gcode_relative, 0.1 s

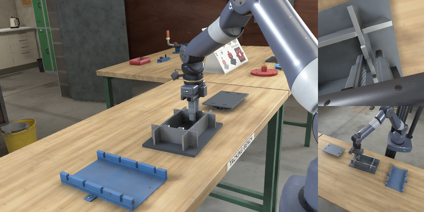R 453 -401 44, -1 0 -100, -18 -98 0, 20. Base. Camera 224 605 440, 32 -89 -32, -95 -32 -6

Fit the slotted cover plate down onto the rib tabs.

G91 G1 X-0.3 Y-0.2 Z8.6 A0.0 B0.0 C0.0 S37.8
